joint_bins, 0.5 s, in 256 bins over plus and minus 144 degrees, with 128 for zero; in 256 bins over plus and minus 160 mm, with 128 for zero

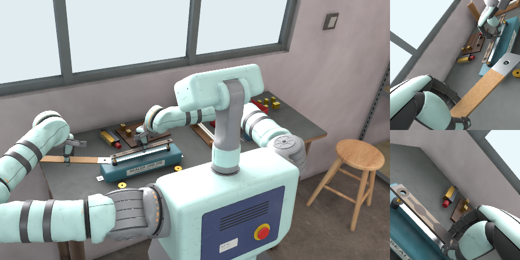R joints 88 34 -73 101 80 -103 117, 528 5 943, 0 -1 -100, 100 3 0, 14, tips 13 26 104, 17 52 106, 4 52 105. L joints 42 87 -18 127 103 -81 52, 451 278 1032, 0 0 -100, -92 40 0, 24, tips 13 -21 104, 18 -57 106, 3 -57 105. Torso joints 228. Base. Camera -503 450 1787, 70 -45 -56, -49 -87 9

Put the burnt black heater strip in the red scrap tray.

129 128 128 128 129 127 128 0 128 128 128 128 128 128 128 128 128 128 128 128 128 128 128 128 28 128 128 128 128 128 128 128 128 128 128 128 128 128
